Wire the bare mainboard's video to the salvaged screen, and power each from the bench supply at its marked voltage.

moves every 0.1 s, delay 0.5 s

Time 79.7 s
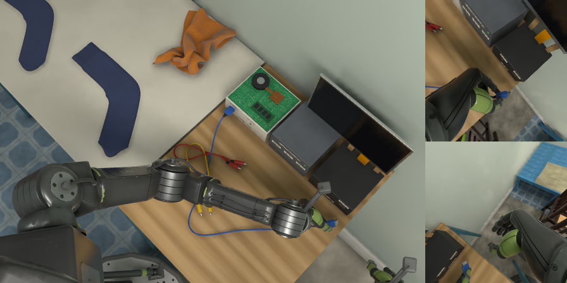C569 R595778283495578562581540458026t515526624i521567625m504567626r488568622l472570609e520739212 L572804313571563470528434430001t516465624i516443625m507456565r490458558l478459552e475771332

L498504500486491492500
L498503501486491492500
L499503499486491492500
L499504499486491491500
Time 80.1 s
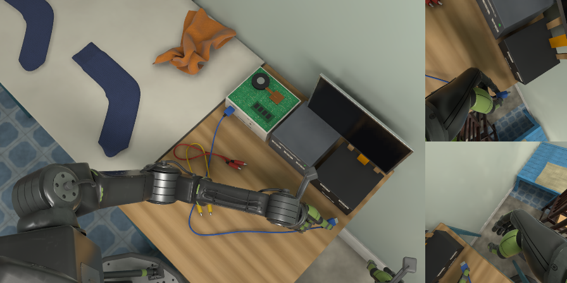C569 R595778283495578562581540458026t515526624i521567625m504567626r488568622l472570609e520739212 L572804313581550467530419450001t516465624i516443625m507456565r490458558l478459552e470775332

L499505499487491490500
L499506499487491490500
L500506501487491491500t500494499i501507498m500500499r500500499
L504510506490493493500t500493498
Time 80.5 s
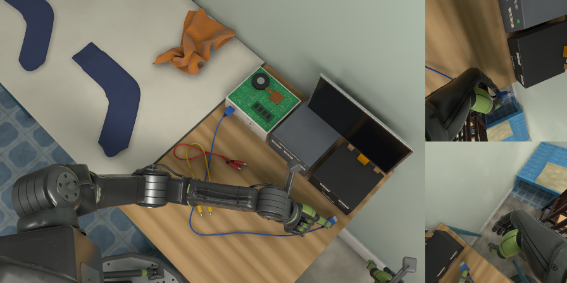C569 R595778283495578562581540458026t515526624i521567625m504567626r488568622l472570609e520739212 L572805313590533470525407473001t516465624i516443625m507456565r490458558l478459552e464780330

L510512511494495495500t500494499
L512512513
L511508511t500492498i501509497
L505504506500500500500t500493498i501508498m500499499l500499499
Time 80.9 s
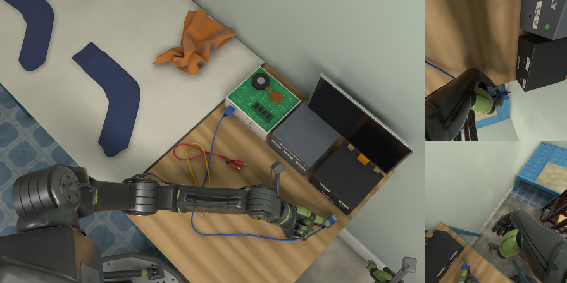C569 R595778283495578562581540458026t515526624i521567625m504567626r488568622l472570609e520739212 L573807313597515478514401495001t516465624i516443625m507456565r490457558l478459552e457785326

L501500502
Ll501500500
Lt501492498
L499499500
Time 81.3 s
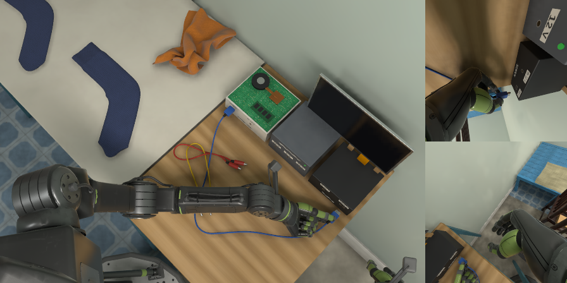C569 R595778283495578562581540458026t515526624i521567625m504567626r488568622l472570609e520739212 L577812318598507484508400504001t515466624i516444625m507456565r490458557l478459552e457785324

L499501501498499502500
L500502502496498503500
L501501503496499503500
L502500503
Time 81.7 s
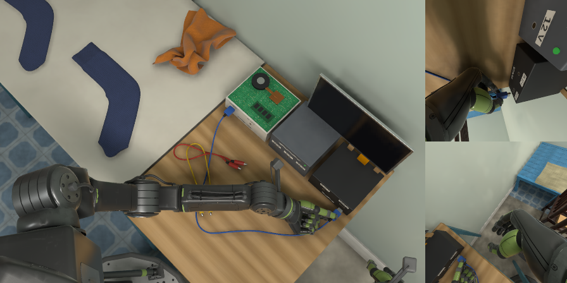C569 R595778283495578562581540458026t515526624i521567625m504567626r488568622l472570609e520739212 L578813319598507484508400504001t515465624i516444626m507455564r490458557l478458552e458785325

L501500502499499501500
hold
L499498500500500500500
hold
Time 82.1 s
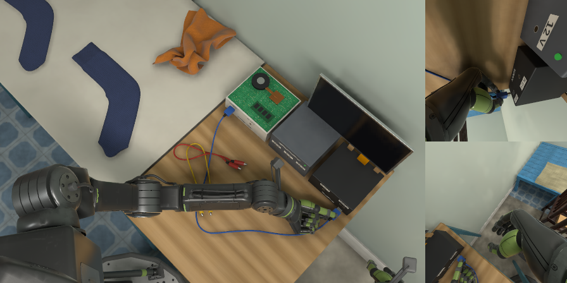C569 R595778283495578562581540458026t515526624i521567625m504567626r488568622l472570609e520739212 L579814320598510485511401508001t515465624i516444626m507455564r490458557l479459552e459784325

hold
L500498500t501491498i502510497
L501498501t501490497i502511496
L502498502r499499499
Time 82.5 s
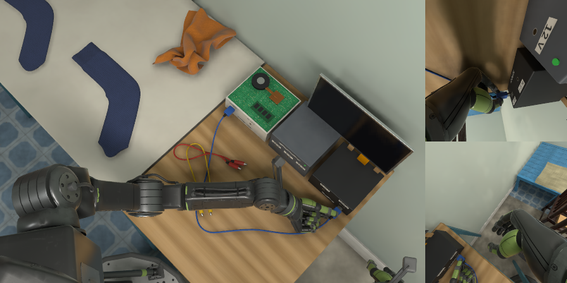C569 R595778283495578562581540458026t515526624i521567625m504567626r488568622l472570609e520739212 L579814321598511485512401510001t515465624i516444626m507455564r490458557l479459552e460784325

L502498503m500500499l500500499
L502498503
L502498503t501490497r500500499
Lt502488496i502513495
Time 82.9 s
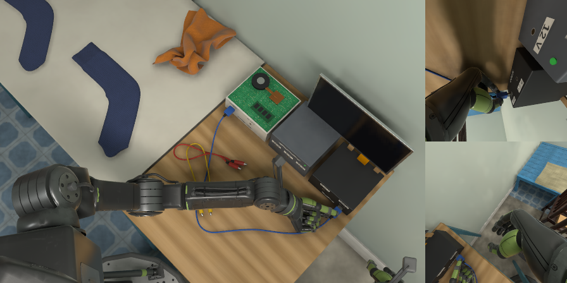C569 R595778283495578562581540458026t515526624i521567625m504567626r488568622l472570609e520739212 L579814321598511485512401509001t515465625i517444626m507455564r490458557l479459552e460783325

Lt502486496i502515495
Lt503484495i503517494
Lt503482494i503519493
L501497502t504478491i504524489
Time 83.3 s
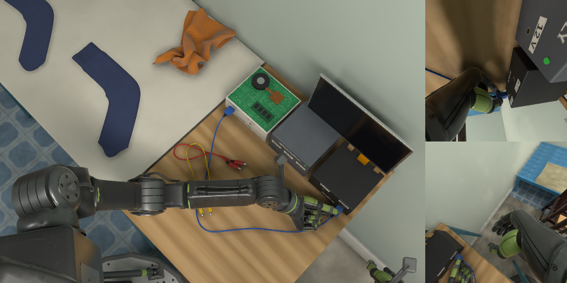C569 R595778283495578562581540458026t515526624i521567625m504567626r488568622l472570609e520739212 L580814322598511485512401509001t514465624i516444626m507455563r490457556l478459551e462783326

L502497503499500498500t504472488i506530485
L503497504497500496500t505471487i506531484
L504497506
L504496508
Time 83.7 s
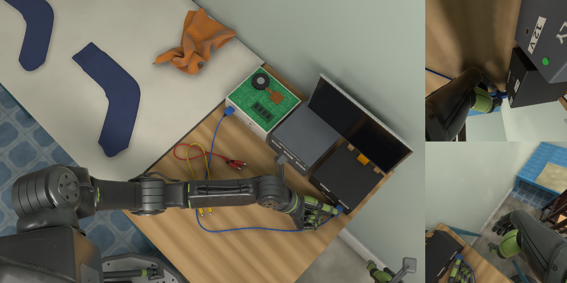C569 R595778283495578562581540458026t515526624i521567625m504567626r488568622l472570609e520739212 L581814322598511485513401510000t514464624i517444626m507455563r490457556l478459551e462783326

L506494508
L507493508
L506493508
Lt509474488
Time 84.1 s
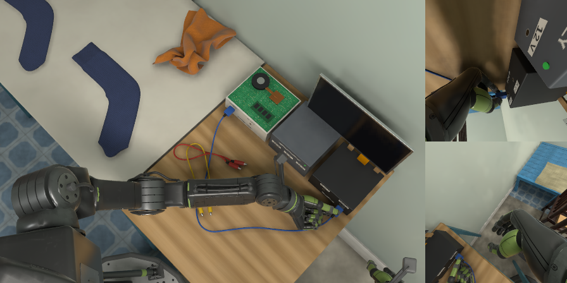C569 R595778283495578563581540458026t515526624i521567625m504567626r488568622l472570609e520739212 L581814323598508484510401512000t513463624i516444626m507455563r490457556l478459551e462783326

hold
hold
L506493506
L507493506
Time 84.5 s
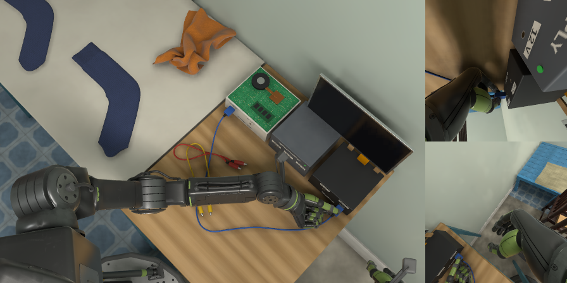C569 R595778283495578563581540458026t515526624i521567625m504567626r488568622l472570609e520739212 L581814323598509484511401512000t511462623i516443626m507455563r490457556l478459551e462782327

L508492507
L508493507t507474488
hold
hold
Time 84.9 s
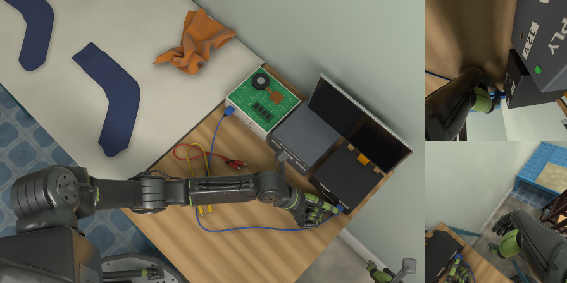C569 R595778283495578563581540458026t515526624i521567625m504567626r488568622l472570609e520739212 L581814324598509484511401512000t510461623i516443626m507455563r490457556l478459551e462782327

hold
L504494504t508475489i506531484
L502495502t508477491i506530486
L501496501t508478491i506528487
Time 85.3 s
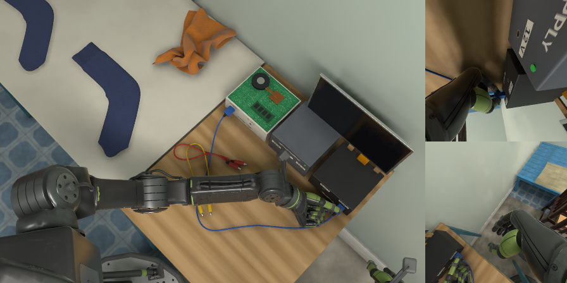C569 R595778283495578563581540458026t515526624i521567625m504567626r488568622l472570609e520739212 L582814324598509484511401513000t510461623i516442626m507455563r490457556l478459551e463781327

L499497499t507479492i505527488
L498498498t507479492
L497499497t506480492i505526489
Li504525489
Lt504486495i503518493
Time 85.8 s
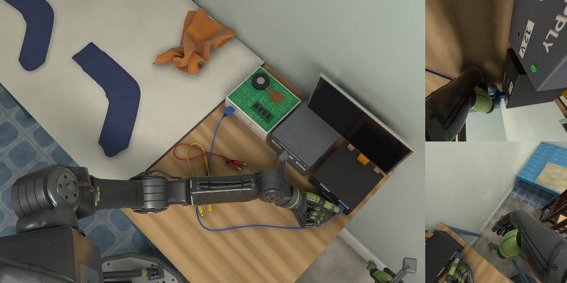C569 R595778283495578563581540458026t515526624i521567625m504567626r488568622l472570609e520739212 L582814324598508484510401512000t510461623i516443626m507455563r490457556l478459551e463781327

Lt504484494i503520492
Lt503489497i501513495l500499500
Lt503486495i502516494
L500498499t503483494i503518493
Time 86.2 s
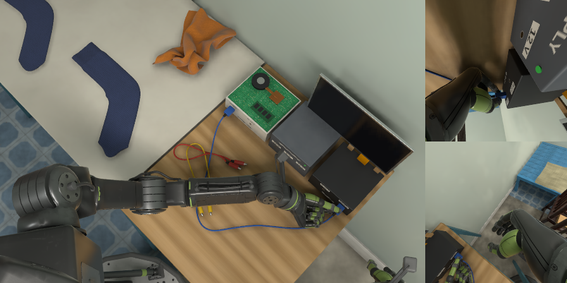C569 R596778283495578562581540458026t515526624i521567625m504567626r488568622l472570609e520739212 L582814324599507485509401512000t512463624i516443626m507455563r490457556l478459551e462782326

L501498501t502486496i502514495
Lt501496499i500505499
Lt501502500i500499500
Lt501504500i500497499
Lt501506500i500496499
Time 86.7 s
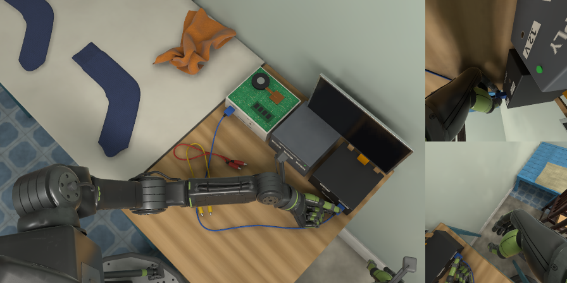C569 R596778283495578562581540458026t515526624i521567625m504567626r488568622l472570609e520739212 L582814324599507485509401512000t512464624i516443626m507455563r490457556l478458551e462782326

Lt502508500i499492499m500502503r500502504l500501501
Lt502504500m500501503r500501503l501502505
Li499497500m500501507r500502507l501502506
L497501499t501500500i499498500m500500505r500500504l500501504
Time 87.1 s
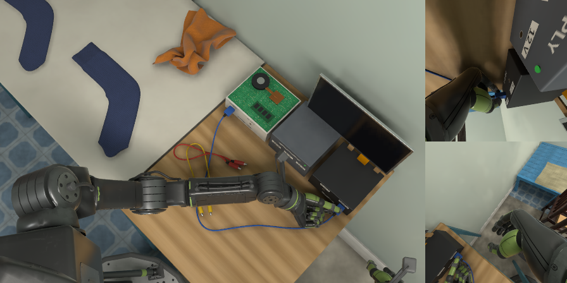C569 R595778283495578562581540458026t515526624i521567625m504567626r488568622l472570609e520739212 L582814324599507485509401512001t511464624i516442627m507455563r490457556l478458551e462782326

L491500499r500500504l500500503
L485498499t501504501i500494500m499500502r500500502
L480493499i500493500m499500502r500500502
L478488499i500494500m500500502r500500502l500500501e482506506
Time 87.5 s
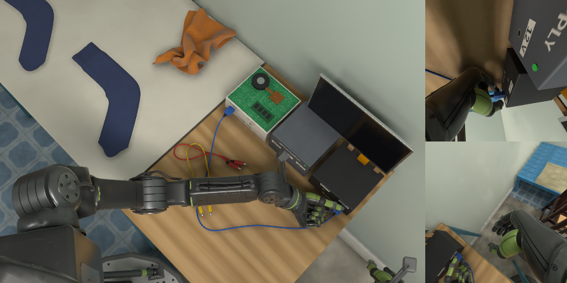C569 R595778283495578562581540458026t515526624i521567625m504567626r488568622l472570609e520739212 L583813324599507485509401512010t514471624i516436625m507456565r490458559l478459552e463782326

L481478499t500501500i499498500m500500502e485504507
L484472499i500501500m500500502r500501501e490503506
L488475498i500502500m500500502l501501501
L492482498i500502500
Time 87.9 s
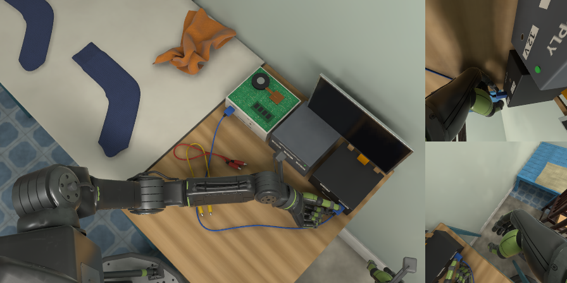C569 R596778283495578562581540458026t515526624i521567625m504567626r488568622l472570609e520739212 L580813324599507485509401512012t515472624i515434625m507456570r490459564l478460558e460783326

L496490499
L498496500
hold
hold
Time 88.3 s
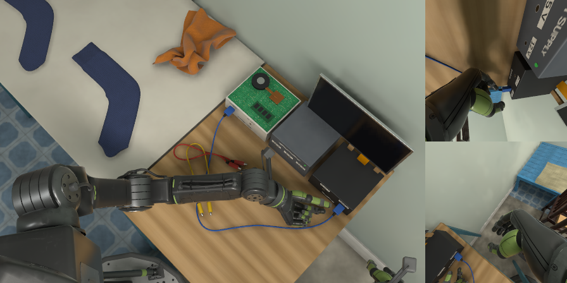C569 R595778283495578562581540458026t515526624i521567625m504567626r488568622l472570609e520739212 L572805324599507485509401512017t515475625i515429625m506457573r490459566l478460559e453786329

hold
Lt500504500i500495501
Lt500515502i499483502
Lt500528501i500472500
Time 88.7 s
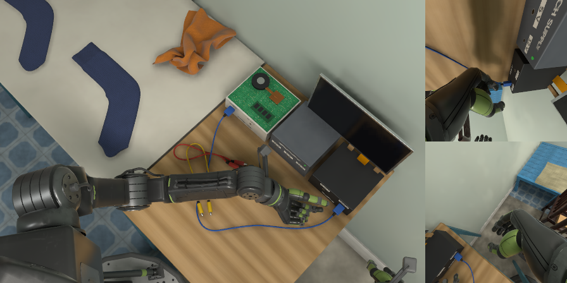C569 R595778283495578562581540458026t515526624i521567625m504567626r488568622l472570609e520739212 L570801324599507485509401512016t515475625i515430625m506457574r490460566l479461559e452786329

Lt500531498i500472497
Lt500522496i501482496
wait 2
Li500499500
Lt500494502i500505502
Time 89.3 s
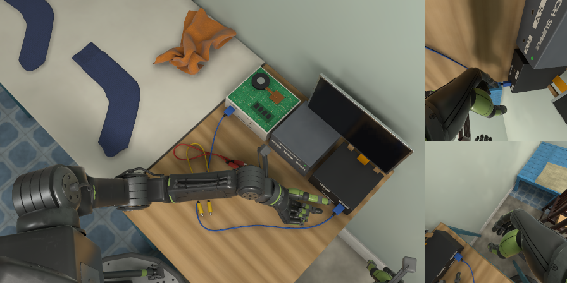C569 R595778283495578562581540458026t515526624i521567625m504567626r488568622l472570609e520739212 L570801324599507485509401512041t515491627i514413627m506457574r490460566l479461559e452786329

R494501502503501502500 L495498499502502499500t501484501i500519497
R489505505505501506500 L491498499506506498500t500485500i500517498e493502500
R484509508508501511500 L486498499510509497500t500490498i500512492e489504498
R480511511510501514500 L483498499512512496500t500493493i501512485e486505498
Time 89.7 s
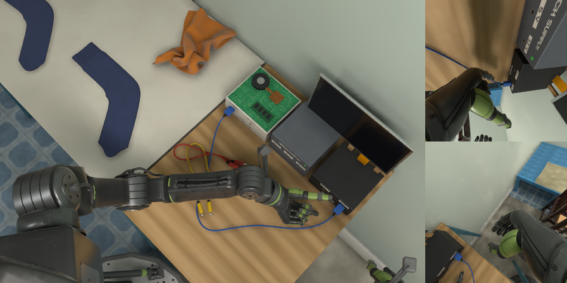C569 R595778283495578562581540458026t515526624i521567625m504567626r488568622l472570609e520739212 L570801324599507485509401512071t515512623i515395623m506457574r490460566l479461559e452786329

R477513511510502515500 L481498499513513496500t501489486i501511487e484505501
R477512512510502514500 L481497499513513495500t500490485i501509492e483502508
R477513512511502515500 L480497499513512495500t501490489i501508498
R478513512511502515500 L480497500513512496500t501490495i501505499
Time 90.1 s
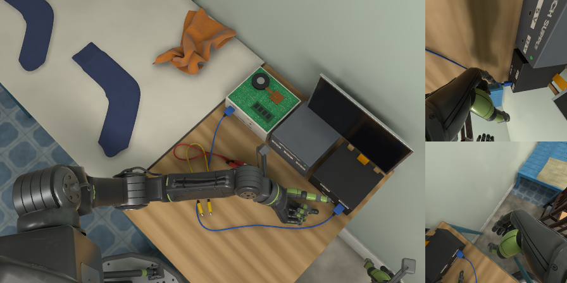C569 R593779284492575565579544458026t515526624i521567625m504567626r488568622l472570609e519740212 L568800324598507481508401508049t515498625i515412623m506457574r490460566l479461559e450787330

R478514512510502515500 L480498500513513496500t501490499i500504500
R477513512511501515500 L480497500513513495500t500499499i501504499m500500499
R477513512511501515500 L479498500514512495500t499505500i500502500m499500500
R477514512511502515500 L479497500514512495500t500501500m500500501
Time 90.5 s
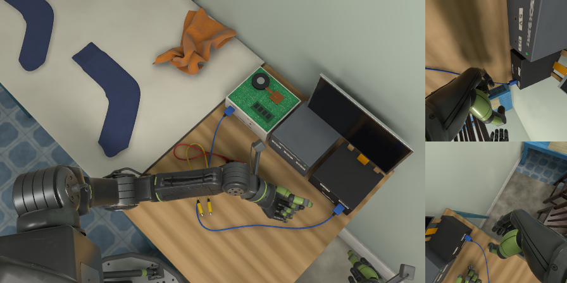C569 R585784289481564574568563463026t515526624i521567625m504567626r488568622l472570609e517744213 L561800323594506467503400491032t516487614i516424609m506457574r490460566l479461559e443789330

R477513512510502514500 L479497500514513496500t501497500m500500501
R478513511510502514500 L479498500513512496500t501495500
R482510509508501511500 L479499500514512496500t500497499i500503499m500500499
R486507506506501508500e497504502 L479498500514512495500t500492497i501509496m500500497r500500497l500500498
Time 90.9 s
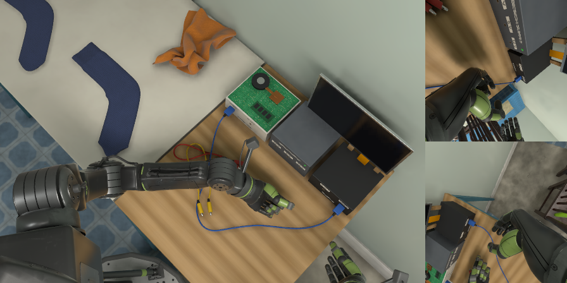C569 R574790296469543585548584475026t515526624i521567625m504567626r488568622l472570609e514750215 L552799322586509449492405470016t517476607i517432607m506457574r490460566l479461559e434787338

R492502503504500504500 L478497500514512495500t500499500i500501500m500499500r500499500l501500500
R497501499501500502500 L478498500514512496500i499496502m500500501r500500501l500500501
L478498500514512496500e485482523
L478498501514512496500
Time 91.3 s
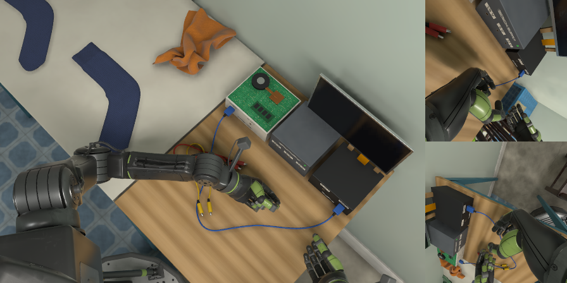C569 R565795302465523591528595487026t515526624i521567625m504567626r488568622l472570609e510756217 L542799322576515437479414454016t517476606i517433607m506457574r490460566l479461559e426784347

L478498501514512496500
L479498501514512496500
L479499501514512496500
L478499501514512496500
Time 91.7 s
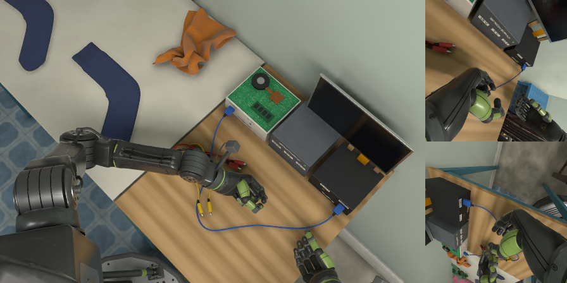C569 R561797304464515592520598492026t515526624i521567625m504567626r488568622l472570609e509757218 L533799322565525428465427442012t517472606i518435607m506456574r490460566l479461559e418778355

L478499501514511496500
L479499501515511496500
L479499501515512497500
L478499501514512497500
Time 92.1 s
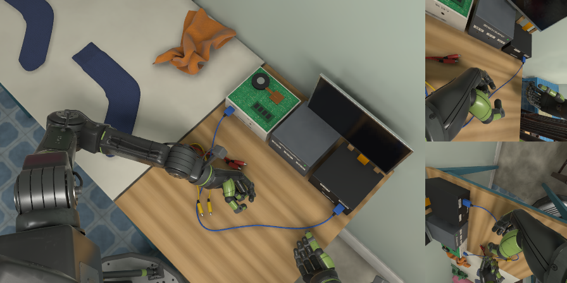C569 R561797304464515592520598492026t515526624i521567625m504567626r488568622l472570609e510757218 L523799323554537424450442436014t517474606i517432608m506457574r490460566l478461560e411770363

L479500501514512497500
L479500501514512497500
L479499501514512497500
L479499501514512497500
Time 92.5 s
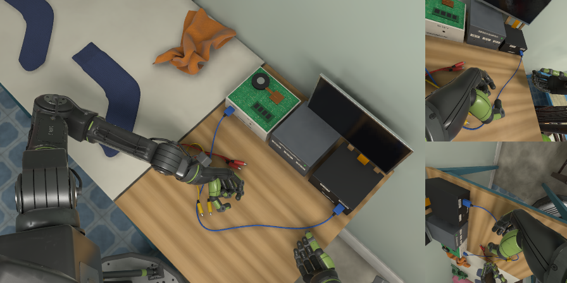C569 R561797304464515592520598492026t515526624i521567625m504567626r488568622l472570609e510757218 L515800324544549425438457435014t517474606i517432608m506457574r490460566l478461560e405761369

L480500500514512498500
L480501501514512498500e497476509
L480502501514512497500e496478507
L480505501514512498500
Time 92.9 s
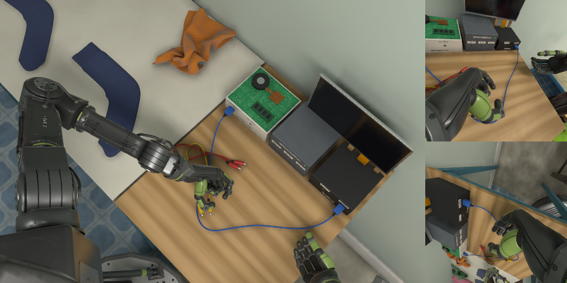C569 R561797304464515592520598492026t515526624i521567625m504567626r488568622l472570609e510757218 L504801325532565431423475441014t517474606i517432608m506457574r490460566l478461560e401751375

L484515501511509498500
L490528501508506499500
L494530500
L498524499
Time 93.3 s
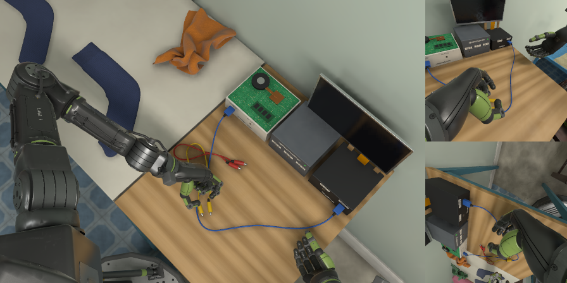C569 R561797304464515592520598492026t515526624i521567625m504567626r488568622l472570609e510757218 L495801327523578441413490452014t517474606i517432608m506457574r490460566l478461560e398741378

L499514499
hold
hold
L504505501500501500500
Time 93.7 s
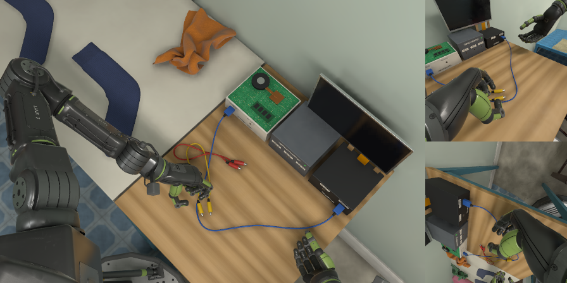C569 R561797304464515592520598492026t515526624i521567625m504567626r488568622l472570609e510757218 L489809328518586452407499464014t517474606i517432608m506457574r490460566l478461560e396739378

L508512502
L507514502501501499500
L503513500
L500511499500500500500
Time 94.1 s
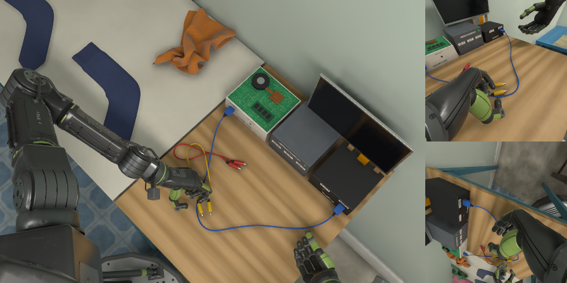C569 R561797304464515592520598492026t515526624i521567625m504567626r488568622l472570609e510757218 L488816328517586453407499464014t517474606i517432608m506457574r490460566l478461560e395745375

L499508498
L498506499
L498505499
hold
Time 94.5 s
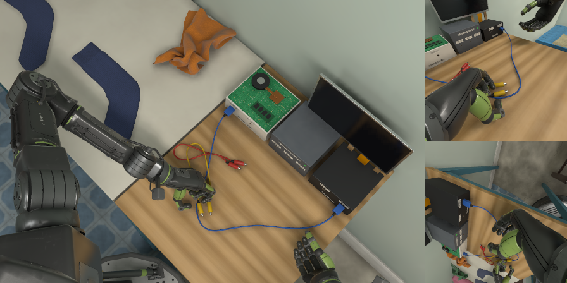C569 R561797304464515592520598492026t515526624i521567625m504567626r488568622l472570609e510757218 L491820329517586452406500466014t517474606i517432608m506457574r490460566l478461560e397748375

hold
Lt500495500i500504501
hold
Li500504501
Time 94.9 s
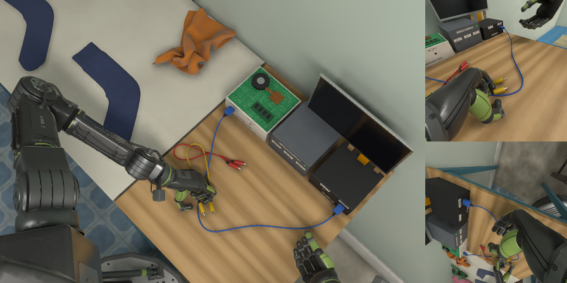C569 R561797304464515592520598492026t515526624i521567625m504567626r488568622l472570609e510757218 L491823329518586453406501466014t517474606i517433607m506457574r490460566l478461560e397750373

Lt500498500i500504500
Lt500498500i500504500
L496505497t500498500i500504500
Lt500498500i500504501
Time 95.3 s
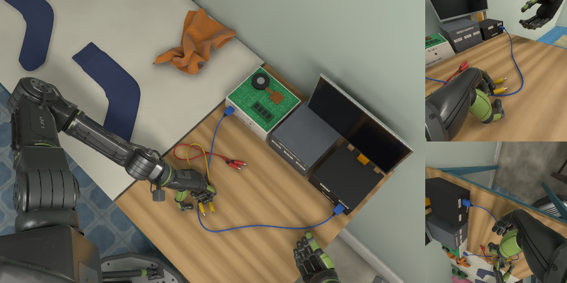C569 R561797304464515592520598492026t515526624i521567625m504567626r488568622l472570609e510757218 L491823329519586453406502466012t517473606i518434607m506457574r490460566l478461560e397751373

Lt500498500i500504501
Lt500498500i500504501
Lt500497500i500499500
hold
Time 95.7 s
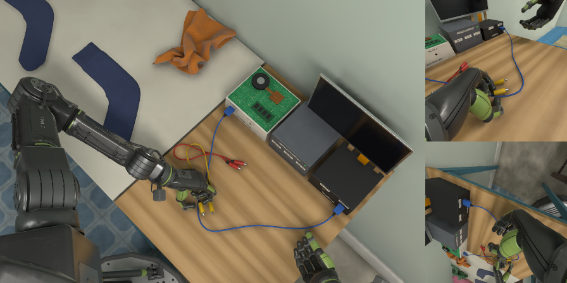C569 R561797304464515592520598492026t515526624i521567625m504567626r488568622l472570609e510757218 L492823329519586453406502466006t517468606i518437607m506457574r490460566l478461560e397751373

Lt500501500i500499501
Lt500501499i500502500r500500499l500500499
Lt501498498i501505499m500500497r500500497l501500497
L497504497t501496497i501506498
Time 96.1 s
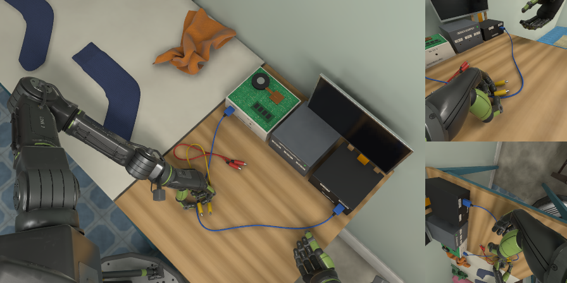C569 R561797304464515592520598492026t515526624i521567625m504567626r488568622l472570609e510757218 L492823329519586453406502466002t517465606i518440607m506457574r490460566l478461560e397751373

L497502497m500500497r500500497l501499497
L496498497t500496498m500500497r500500497
L497495496m500500497r500500497l500500498
L498491497m500500497r500500497l500500498
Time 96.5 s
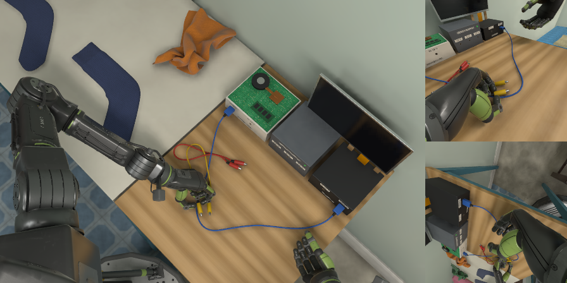C569 R561797304464515592520598492026t515526624i521567625m504567626r488568622l472570609e510757218 L492823329519586453406502466001t517464606i518440607m506457574r490460566l478461560e397751373

L499488499t500495498i500505498m500500497r500500497l500500498
L499488499m500500497l500499498
L499492499i501505498m500500497r500499498l500499498
L499497499500501500500
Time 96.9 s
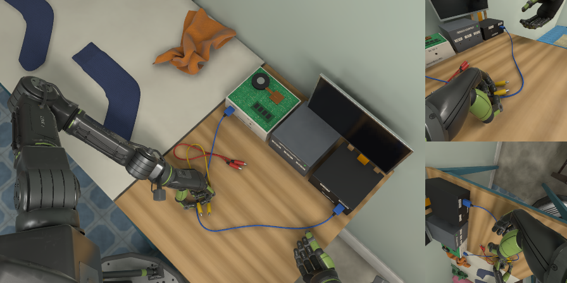C569 R561797304464515592520598492026t515526624i521567625m504567626r488568622l472570609e510757218 L492823329518586453406501466000t518464605i519442606m506457571r490460563l479460556e397750374

Lm500499498r500499498l500499498
hold
L501498499500499500500
L506496501500495500500t500494497i501506497m500499499r499498499
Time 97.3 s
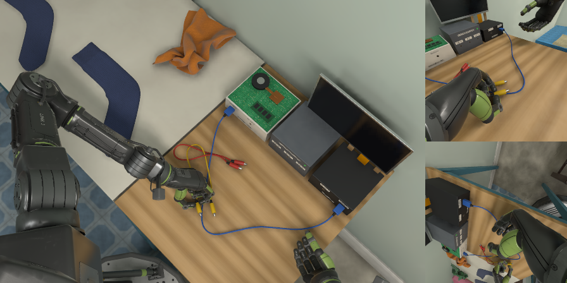C569 R561797304464515592520598492026t515526624i521567625m504567626r488568622l472570609e510757218 L491819328517586452406500466000t518464605i518442607m506457566r490460559l479460553e397747375

L513494502500490500500
L520493503500486500500e502525486
L525491503501483500500t500495498i501505498e506532482
L527492503500481500500t500497499i500503499
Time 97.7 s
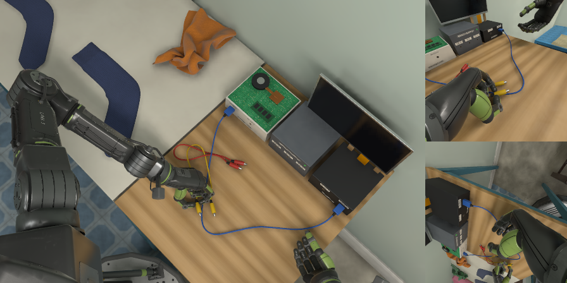C569 R561797304464515592520598492026t515526624i521567625m504567626r488568622l472570609e510757218 L491819328517586452406500466000t518464605i519442607m506456563r490459557l478458551e398747376

L528493504500481500500t500498499m500501502r500500501l501500501
L528494504501481500500r500500502l501501502
L527496503501481499500m500501502
L527498503500481499500t500497499
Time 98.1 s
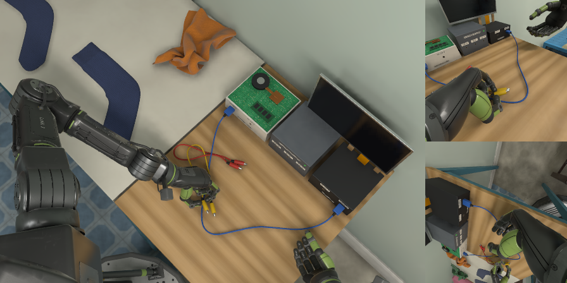C569 R561797304464515592520598492026t515526624i521567625m504567626r488568622l472570609e510757218 L497817330523586455411499454001t518464605i518442607m506455562r490457556l478458551e398753372

L528499504500481500500m500500501e529529470
L528500504500481500500e533525471
L528502503500481500500t501496498i501504498m500499499r500500499l500499499e533522469
L526505503501482500500t501495498i501505498
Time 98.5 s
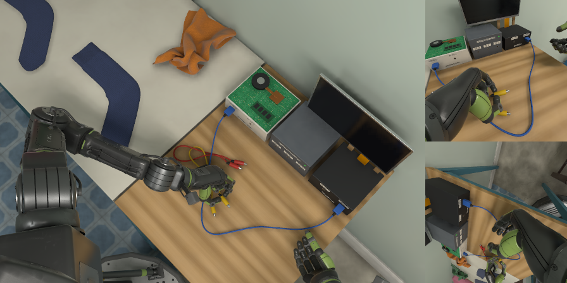C569 R561797304464515592520598492026t515526624i521567625m504567626r488568622l472570609e510757218 L509814332534586463427499432000t518464606i518442607m506456564r490457557l479459552e403769361

L523507502501485500500r500500498
L515511501500490500500t500494497i501506497m500500499l500500499
L507514501500494500500r500499499
L502514500
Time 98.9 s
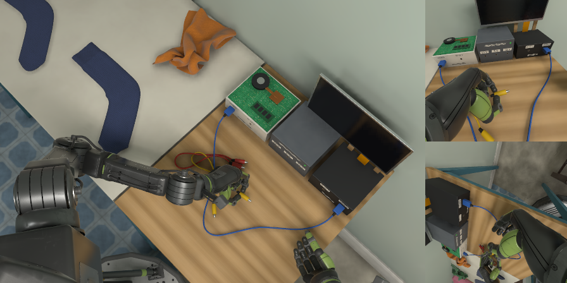C569 R561797304464515592520598492026t515526624i521567625m504567626r488568622l472570609e510757218 L522814335543586474449499414000t518464606i518442607m506456565r490457558l479459553e415782348

L500512499t500495498i501505498
L499507499t500498499i500502499r500501500
Lt500501500i500499500
R499498499 L499500499t500504500i500497500
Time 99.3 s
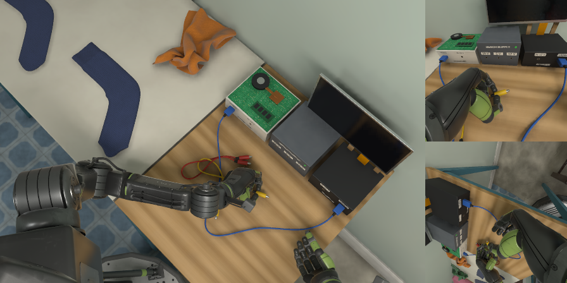C569 R561797304464515592520598492026t515526624i521567625m504567626r488568622l472570609e510757218 L532818336547587484469499405000t518464606i519442608m506455564r490458556l478458551e427788337

Lt500506500i499495500
Lt500507501i499493500m500501505r500501504l501501504
Lt500503500m500502507l500501503
Li500496500m500501507r500501507l501502506
